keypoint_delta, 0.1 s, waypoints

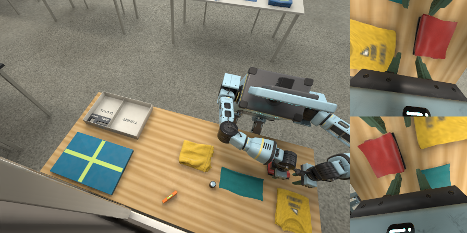R 560 1037 265, 14 99 -4, -32 0 -95, 40. L 667 1039 232, -12 99 5, 33 -1 94, 39. Base. Camera 1136, -2 84 54, 100 2 0

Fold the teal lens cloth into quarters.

R494500503503500497495500500 L487500496504500500497500503 B500499500
